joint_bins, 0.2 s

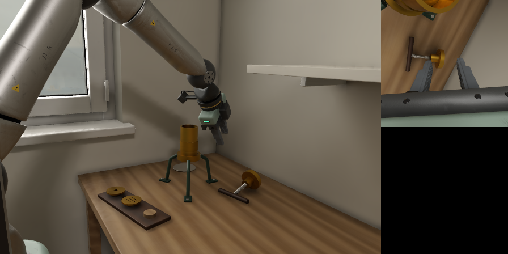R joints 69 27 -7 98 18 25 57, 223 -614 186, 21 -49 -84, 50 -69 53, 40. Torso joints 530. Base. Camera -499 -80 411, 84 -49 -22, -50 -86 2

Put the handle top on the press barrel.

146 132 148 140 121 97 81 101 128 128 128 128
